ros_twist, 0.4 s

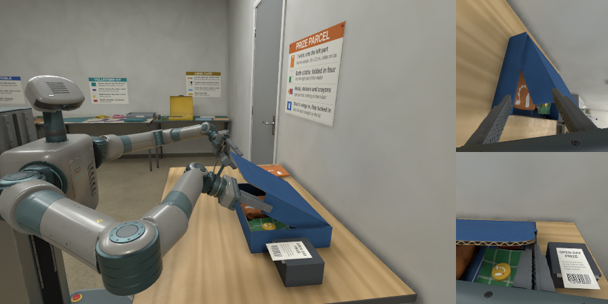R 754 -187 919, 90 0 -44, -5 -99 -9, 3. L 727 274 938, 52 -70 -49, 26 -42 87, 78. Base. Camera 530 -907 1302, 12 96 -26, 99 -12 1

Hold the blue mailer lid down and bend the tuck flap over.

right_twist: {linear: {x: 0.000, y: 0.000, z: 0.000}, angular: {x: 0.00, y: 0.00, z: 0.00}}
right_gripper: {position: 0.005}
left_twist: {linear: {x: 0.025, y: -0.030, z: -0.013}, angular: {x: -0.53, y: 0.29, z: -0.05}}
left_gripper: {position: 0.086}
cmd_vel: {linear: {x: 0.000, y: 0.000}, angular: {z: 0.000}}
